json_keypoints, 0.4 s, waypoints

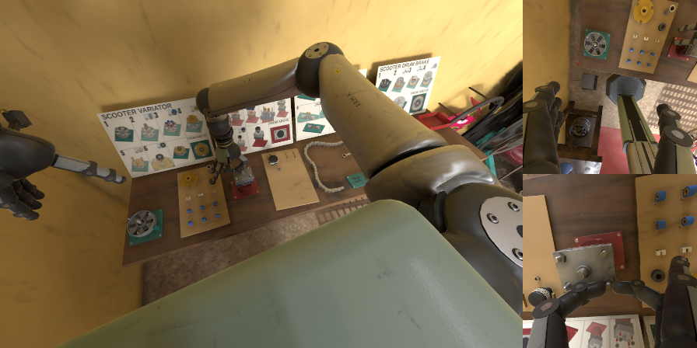R 540 -82 130, -13 -3 -99, 16 99 -6, 7, tips 0 -14 129, 23 87 142, 0 11 130, -23 85 141. L 415 250 421, 0 0 -100, 0 -100 0, 126, tips 0 76 145, 23 -74 147, 0 -74 147, -23 -74 147. Base. Head -23 57. Camera 121 -27 734, 50 -21 -84, -39 -92 0
{"right": {"points": [554.9, -78.1, 249.0, 537.5, -95.7, 130.8, 541.9, -68.8, 129.3], "thumb": [0.0, -14.4, 129.2], "index": [23.0, 86.5, 141.7], "middle": [0.0, 10.7, 129.7], "ring": [-23.0, 84.9, 140.8]}, "left": {"points": [415.6, 250.3, 541.0, 415.0, 177.0, 421.1, 415.0, 323.1, 420.8], "thumb": [0.0, 75.7, 144.9], "index": [23.0, -74.0, 146.6], "middle": [0.0, -74.0, 146.6], "ring": [-23.0, -74.0, 146.6]}, "base": [0.0, 0.0, 0.000], "head": [-0.399, 0.992]}

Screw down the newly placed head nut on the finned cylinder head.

{"right": {"points": [553.2, -77.7, 249.5, 549.1, -95.2, 129.6, 527.7, -67.8, 131.4], "thumb": [0.0, -18.5, 128.3], "index": [23.0, 87.6, 140.6], "middle": [0.0, 14.7, 129.6], "ring": [-23.0, 86.9, 139.5]}, "left": {"points": [415.5, 250.8, 541.3, 414.8, 177.5, 421.5, 414.9, 323.6, 421.1]}, "base": [0.0, -0.1, 0.000]}
